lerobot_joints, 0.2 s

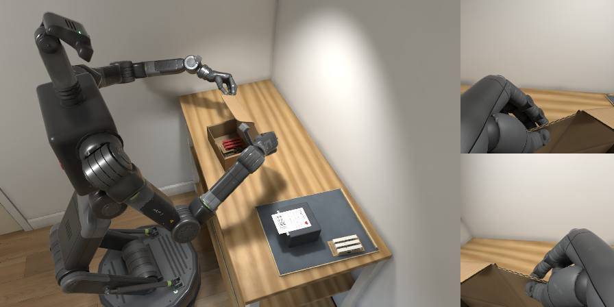R joints 24 13 -2 100 49 -63 31, 559 -126 186, 18 80 -57, 98 -13 13, 0, tips 15 41 125, 16 54 126, 6 44 69, -10 40 61, -21 39 55. L joints 53 45 -53 78 111 -37 8, 593 161 188, -2 -82 -57, -98 12 -14, 0, tips 16 -40 124, 21 -53 126, 4 -53 125, -12 -51 123, -28 -50 109. Torso joints 349. Base. Camera 22 -883 1048, 33 61 -72, 87 -49 -1
{"right_j1.pos": 23.8, "right_j2.pos": 13.0, "right_j3.pos": -1.7, "right_j4.pos": 100.5, "right_j5.pos": 49.3, "right_j6.pos": -63.4, "right_j7.pos": 30.6, "right_grip.pos": 0, "right_thumb_x.pos": 15.2, "right_thumb_y.pos": 41.0, "right_thumb_z.pos": 124.6, "right_index_x.pos": 16.2, "right_index_y.pos": 53.7, "right_index_z.pos": 125.7, "right_middle_x.pos": 6.3, "right_middle_y.pos": 44.0, "right_middle_z.pos": 68.7, "right_ring_x.pos": -9.7, "right_ring_y.pos": 39.7, "right_ring_z.pos": 61.2, "right_little_x.pos": -20.7, "right_little_y.pos": 39.5, "right_little_z.pos": 55.3, "left_j1.pos": 52.9, "left_j2.pos": 45.2, "left_j3.pos": -52.8, "left_j4.pos": 77.6, "left_j5.pos": 110.9, "left_j6.pos": -36.9, "left_j7.pos": 8.0, "left_grip.pos": 0, "left_thumb_x.pos": 15.7, "left_thumb_y.pos": -39.6, "left_thumb_z.pos": 124.1, "left_index_x.pos": 21.1, "left_index_y.pos": -53.2, "left_index_z.pos": 125.5, "left_middle_x.pos": 3.7, "left_middle_y.pos": -52.8, "left_middle_z.pos": 125.2, "left_ring_x.pos": -12.5, "left_ring_y.pos": -51.2, "left_ring_z.pos": 122.7, "left_little_x.pos": -27.8, "left_little_y.pos": -50.3, "left_little_z.pos": 109.0, "t1.pos": 348.5, "forward.pos": 0.0, "left.pos": 0.0, "turn_left.pos": 0.0}

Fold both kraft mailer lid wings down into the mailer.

{"right_j1.pos": 23.8, "right_j2.pos": 13.0, "right_j3.pos": -1.7, "right_j4.pos": 100.4, "right_j5.pos": 49.4, "right_j6.pos": -63.5, "right_j7.pos": 30.6, "right_grip.pos": 0, "right_thumb_x.pos": 16.3, "right_thumb_y.pos": 55.7, "right_thumb_z.pos": 119.5, "right_index_x.pos": 19.2, "right_index_y.pos": 37.7, "right_index_z.pos": 119.7, "right_middle_x.pos": 6.3, "right_middle_y.pos": 44.0, "right_middle_z.pos": 65.2, "right_ring_x.pos": -9.7, "right_ring_y.pos": 40.7, "right_ring_z.pos": 57.8, "right_little_x.pos": -20.8, "right_little_y.pos": 39.5, "right_little_z.pos": 52.9, "left_j1.pos": 53.0, "left_j2.pos": 45.1, "left_j3.pos": -52.9, "left_j4.pos": 77.6, "left_j5.pos": 110.8, "left_j6.pos": -36.8, "left_j7.pos": 8.3, "left_grip.pos": 0, "left_thumb_x.pos": 16.5, "left_thumb_y.pos": -53.8, "left_thumb_z.pos": 118.6, "left_index_x.pos": 20.4, "left_index_y.pos": -46.5, "left_index_z.pos": 122.8, "left_middle_x.pos": 3.9, "left_middle_y.pos": -50.3, "left_middle_z.pos": 124.0, "left_ring_x.pos": -12.5, "left_ring_y.pos": -47.2, "left_ring_z.pos": 120.6, "left_little_x.pos": -27.8, "left_little_y.pos": -50.6, "left_little_z.pos": 108.9, "t1.pos": 348.5, "forward.pos": 0.0, "left.pos": -0.2, "turn_left.pos": 0.0}
